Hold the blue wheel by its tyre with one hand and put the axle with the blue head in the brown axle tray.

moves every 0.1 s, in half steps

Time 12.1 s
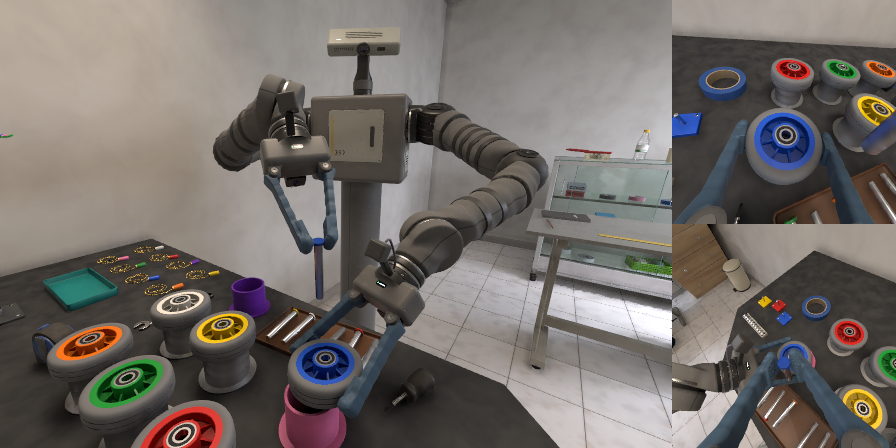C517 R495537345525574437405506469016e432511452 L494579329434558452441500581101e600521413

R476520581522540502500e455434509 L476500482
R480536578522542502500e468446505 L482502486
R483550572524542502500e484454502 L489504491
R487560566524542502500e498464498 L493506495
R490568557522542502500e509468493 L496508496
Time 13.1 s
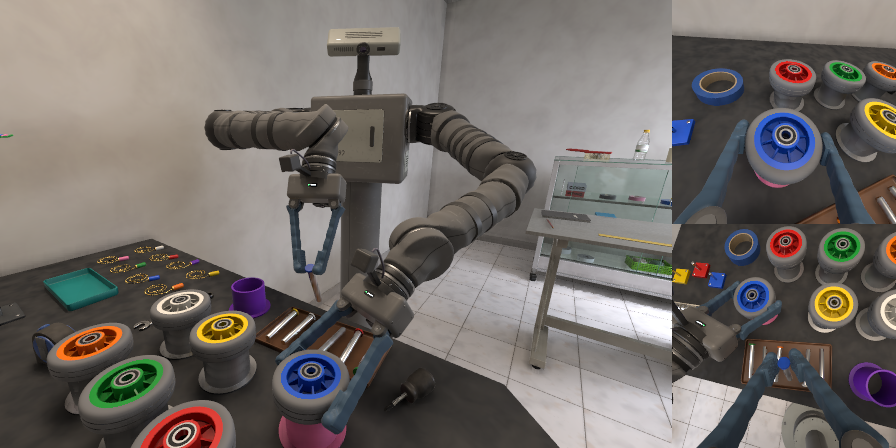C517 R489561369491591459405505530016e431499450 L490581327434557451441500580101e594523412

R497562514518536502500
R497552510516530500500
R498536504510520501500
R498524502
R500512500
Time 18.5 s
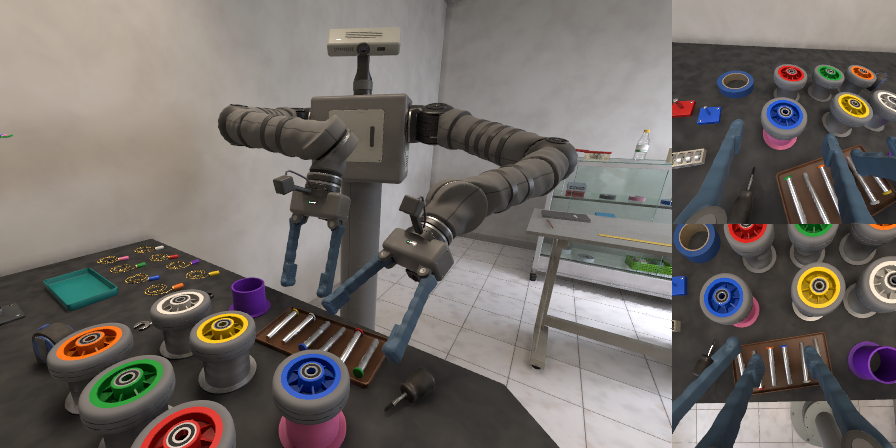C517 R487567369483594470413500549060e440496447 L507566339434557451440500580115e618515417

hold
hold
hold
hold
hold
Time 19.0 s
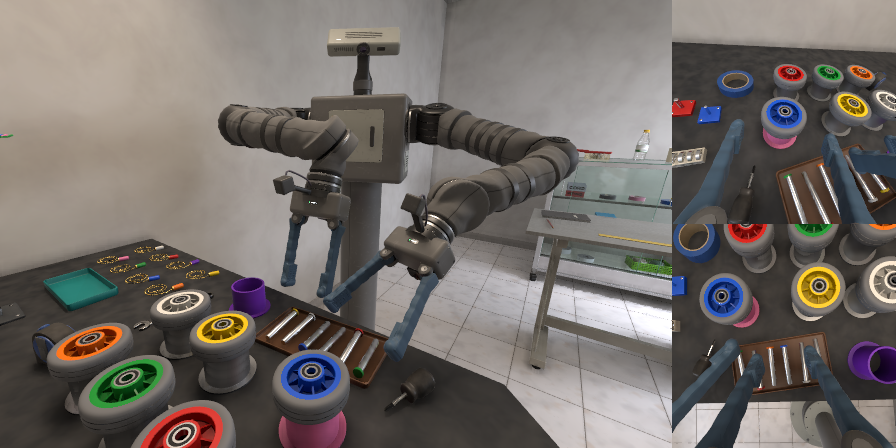C517 R487567369483594470413500549060e440496447 L508566339434558452441500580115e618515418

hold
hold
hold
hold
hold
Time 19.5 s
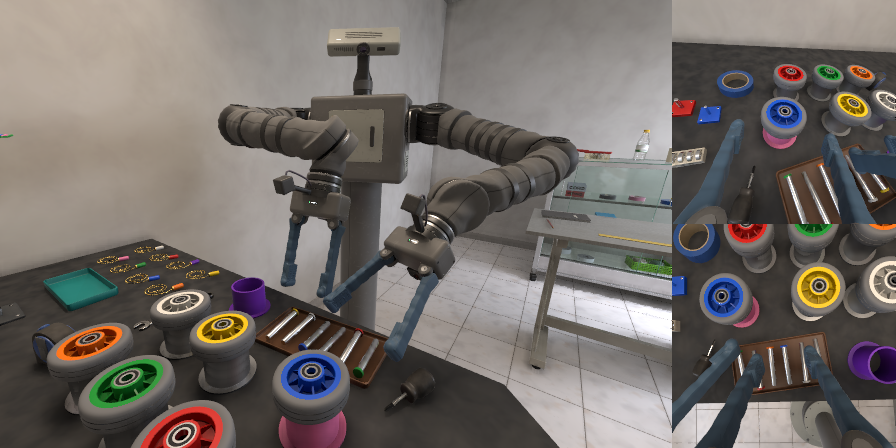C517 R487567369483594470413500549060e440496447 L508566339434558452441500581115e618515418

done
